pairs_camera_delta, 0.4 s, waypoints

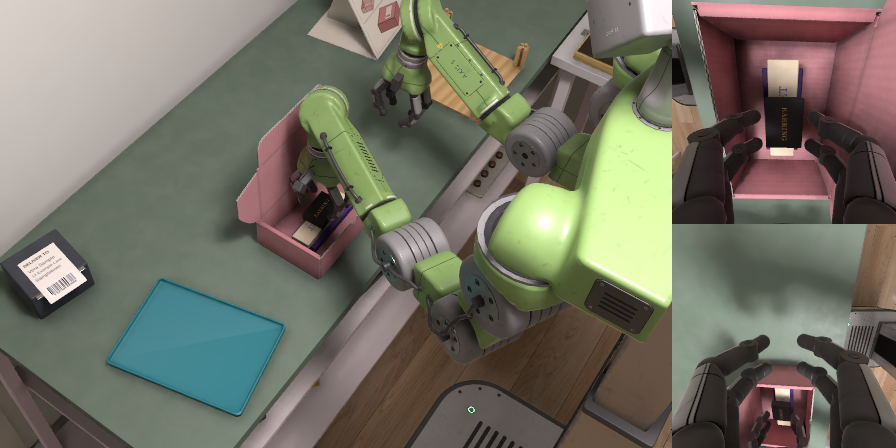R 127 -231 1699, -11 55 83, 82 53 -24, 30, tips 19 -23 146, 18 23 147, -18 23 147, -18 -23 147. L -27 -46 1645, -3 60 80, -82 -47 32, 51, tips 19 33 147, 18 -34 147, -18 -34 147, -18 34 147. Base. Camera 1365, 3 -60 -80

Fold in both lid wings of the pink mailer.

R: position x=+0 y=+0 z=+0 grip=+1 thumb thumb_x=+0 thumb_y=+0 thumb_z=+0 index index_x=+0 index_y=+0 index_z=+0 middle middle_x=+0 middle_y=+0 middle_z=+0 ring ring_x=+0 ring_y=+0 ring_z=+0 | L: position x=+2 y=-19 z=-25 rotation rx=-0.1 ry=+0.1 rz=+0.0 grip=+7 thumb thumb_x=+0 thumb_y=+3 thumb_z=+0 index index_x=+0 index_y=-4 index_z=+0 middle middle_x=+0 middle_y=-5 middle_z=+0 ring ring_x=+0 ring_y=+4 ring_z=+0 | base forward=+0 left=+0 turn_left=+0.0
